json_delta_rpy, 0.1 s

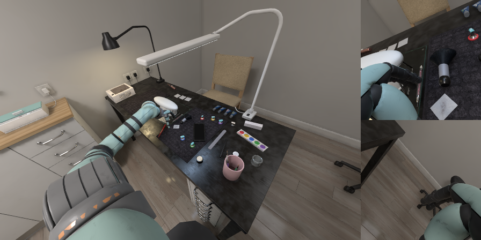R 446 -230 138, 0 0 -100, 100 0 0, 81, tips 13 -10 103, 18 89 104, 3 90 105. L 453 552 72, 13 -22 -97, -87 -50 0, 81, tips 13 11 103, 20 -89 104, 5 -90 106. Base. Head 46 35. Camera 142 65 586, 46 59 -66, 71 -69 -12

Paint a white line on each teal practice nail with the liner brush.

{"left": {"position": {"x": -2.6, "y": 3.2, "z": 0.0}, "rotation": {"roll": 0.2, "pitch": 0.4, "yaw": 4.0}, "grip": 0.95, "thumb": {"thumb_x": -0.1, "thumb_y": -10.2, "thumb_z": 1.1}, "index": {"index_x": -0.1, "index_y": 7.2, "index_z": 0.6}, "middle": {"middle_x": 1.0, "middle_y": 5.2, "middle_z": -1.0}}}
